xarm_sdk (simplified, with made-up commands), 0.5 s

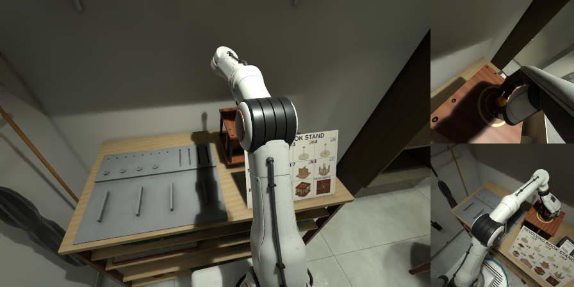R 726 -159 1080, -2 0 -100, 7 -100 0, 31, tips 21 41 177, 34 93 178, 9 93 178, -14 57 94, -30 56 84. Base. Camera 24 140 1568, 72 -14 -67, -19 -98 0
arm.set_servo_cartesian([725.9, -159.2, 1080.5, 179.9, 0.9, 4.0])
arm.set_gripper_position(192)
arm.move_thumb(21.3, 40.7, 176.6)
arm.move_index(33.8, 92.8, 177.8)
arm.move_middle(9.2, 92.9, 177.8)
arm.move_ring(-13.9, 57.3, 93.8)
arm.move_little(-30.1, 55.5, 84.2)
base.move(0.0, 0.0, 0.0)

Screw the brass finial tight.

arm.set_servo_cartesian([724.3, -159.4, 1081.2, 180.0, -0.1, 48.9])
arm.set_gripper_position(191)
arm.move_thumb(20.7, 41.1, 176.6)
arm.move_index(33.8, 92.8, 177.7)
arm.move_middle(9.2, 93.0, 177.7)
arm.move_little(-30.5, 55.7, 83.9)
base.move(-0.1, 0.1, 0.0)
